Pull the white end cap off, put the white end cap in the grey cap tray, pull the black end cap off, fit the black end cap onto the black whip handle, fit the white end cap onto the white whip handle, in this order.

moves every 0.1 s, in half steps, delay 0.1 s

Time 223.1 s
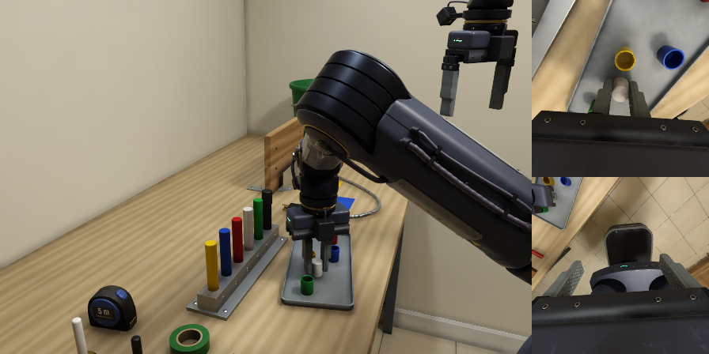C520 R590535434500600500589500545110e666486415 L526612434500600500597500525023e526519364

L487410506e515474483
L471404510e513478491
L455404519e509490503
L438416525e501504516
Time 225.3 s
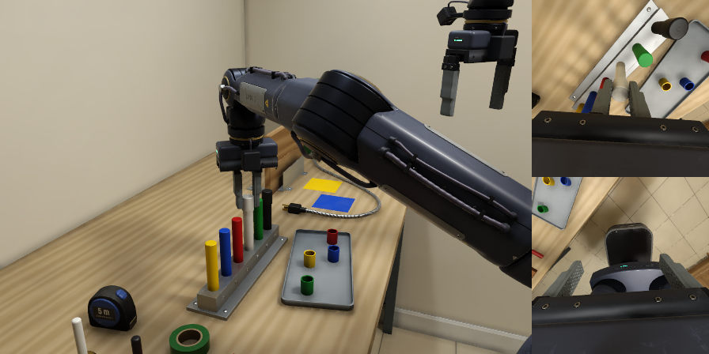C520 R590535434500600500589500545110e666486415 L493585447499600500597500526023e525525375

L502508499
L502508499
L502512499
L502514499
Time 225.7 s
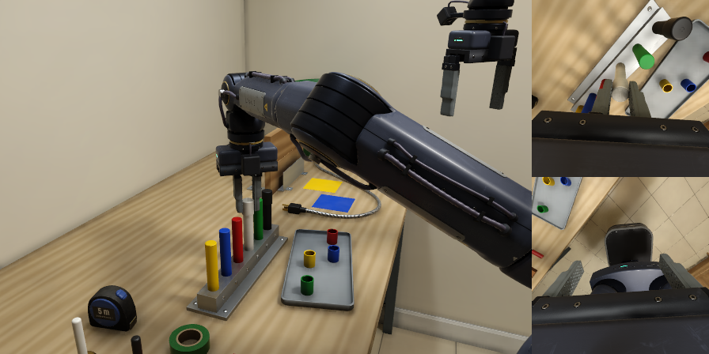C520 R590535434500600500589500545110e666486415 L493587447500600500597500526023e525526375

L502514499
L502510499
L502514499
L502518499
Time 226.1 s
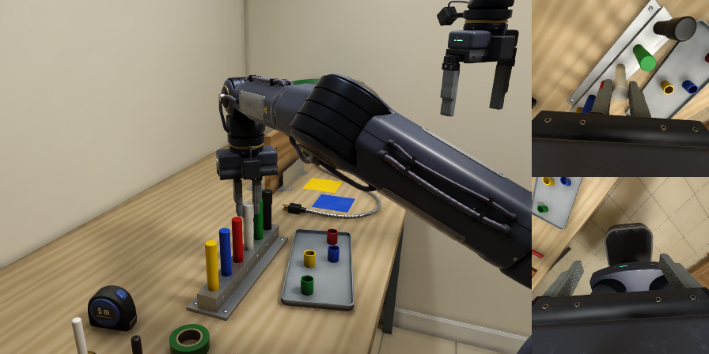C520 R591535434500600500589500545110e666486415 L493589447500600500597500526023e525526375

L502520499
L502522499
L502518499
L502514499
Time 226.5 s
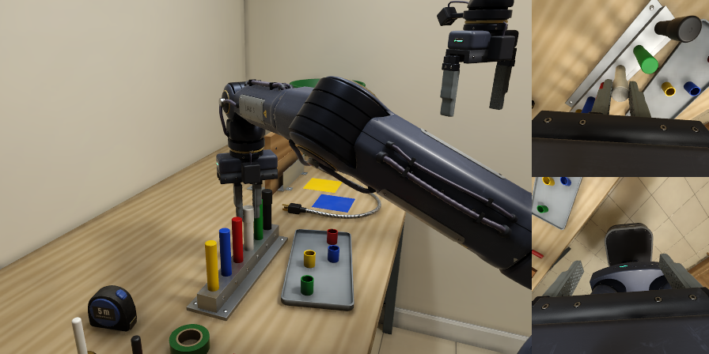C520 R590535434500600500589500545110e666486415 L493591447500600500597500526023e524527375

L502514499
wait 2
L502504499
L502496499
L502494499
